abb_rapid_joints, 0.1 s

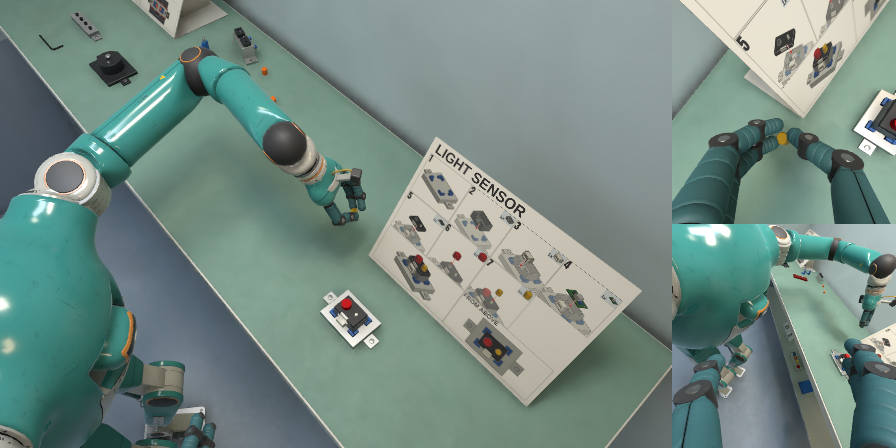R joints 46 70 32 121 144 -97 36, 300 -229 258, -15 85 -51, 85 37 37, 126, tips 0 -75 146, 12 74 147, -12 74 147. L joints 106 78 -62 113 -105 83 -50, 587 238 134, 52 3 -85, -30 -93 -21, 5, tips 0 12 145, 12 -9 145, -12 -13 147. Torso joints 394. Base. Camera 517 -367 956, 3 57 -82, 100 -5 0
T_ROB_R: MoveAbsJ [45.7,69.6,32.3,120.8,143.6,-97.1,36.0], vmax, fine, tool0;
T_ROB_R: g_MoveTo 126.1;
T_ROB_R: Set_thumb [0.0,-74.9,145.6];
T_ROB_R: Set_index [11.5,73.6,146.7];
T_ROB_R: Set_middle [-11.5,73.6,146.7];
T_ROB_L: MoveAbsJ [106.3,78.3,-62.5,112.6,-105.4,82.7,-50.3], vmax, fine, tool0;
T_ROB_L: g_MoveTo 5.3;
T_ROB_L: Set_thumb [0.0,11.7,145.1];
T_ROB_L: Set_index [11.5,-8.7,145.3];
T_ROB_L: Set_middle [-11.5,-12.7,147.2];
Set_torso [394.5];
Set_base [0.0,0.0,0.0];

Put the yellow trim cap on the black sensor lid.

T_ROB_R: MoveAbsJ [46.0,69.8,32.4,120.7,143.8,-97.0,36.1], vmax, fine, tool0;
T_ROB_L: MoveAbsJ [108.0,73.8,-63.9,114.7,-107.4,80.1,-50.2], vmax, fine, tool0;
T_ROB_L: g_MoveTo 0.0;
T_ROB_L: Set_thumb [0.0,8.6,143.6];
T_ROB_L: Set_index [11.5,-9.0,145.5];
T_ROB_L: Set_middle [-11.5,-6.7,145.0];
Set_torso [393.1];
Set_base [-0.1,0.0,0.0];
